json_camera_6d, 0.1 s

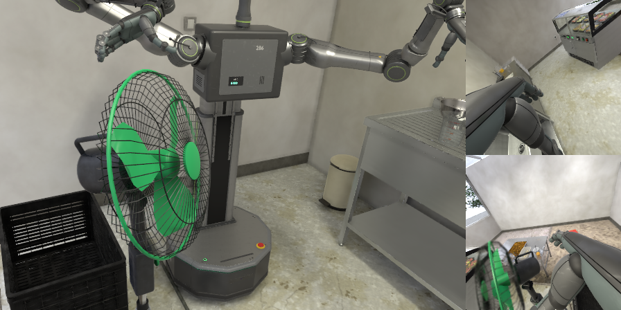R -252 -268 1017, 28 91 -29, -90 15 -41, 114, tips 18 -41 127, 25 152 128, 5 152 129, -15 153 124, -36 147 101. L 753 -297 1287, -8 90 44, -42 -43 80, 114, tips 18 13 147, 25 -124 148, 5 -124 149, -15 -125 145, -33 -123 122. Camera 1567, 8 -90 -44
{"right": {"position": [-0.252, -0.268, 1.017], "rotation": [0.329, -0.377, -0.866, -0.902, 0.147, -0.406], "gripper": 0.114, "thumb": [0.018, -0.041, 0.127], "index": [0.025, 0.152, 0.128], "middle": [0.005, 0.152, 0.129], "ring": [-0.015, 0.153, 0.124], "little": [-0.036, 0.147, 0.101]}, "left": {"position": [0.753, -0.297, 1.287], "rotation": [-0.903, 0.119, -0.413, -0.422, -0.429, 0.799], "gripper": 0.114, "thumb": [0.018, 0.013, 0.147], "index": [0.025, -0.124, 0.148], "middle": [0.005, -0.124, 0.149], "ring": [-0.015, -0.125, 0.145], "little": [-0.033, -0.123, 0.122]}}

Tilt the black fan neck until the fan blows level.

{"right": {"position": [-0.242, -0.269, 1.001], "rotation": [0.137, -0.254, -0.957, -0.882, 0.408, -0.234], "gripper": 0.114, "thumb": [0.018, -0.031, 0.136], "index": [0.025, 0.143, 0.136], "middle": [0.005, 0.144, 0.136], "ring": [-0.015, 0.143, 0.133], "little": [-0.034, 0.139, 0.110]}, "left": {"position": [0.753, -0.297, 1.287], "rotation": [-0.903, 0.120, -0.413, -0.422, -0.428, 0.799], "gripper": 0.114, "thumb": [0.018, 0.013, 0.147], "index": [0.025, -0.124, 0.148], "middle": [0.005, -0.124, 0.149], "ring": [-0.015, -0.125, 0.145], "little": [-0.033, -0.123, 0.122]}}
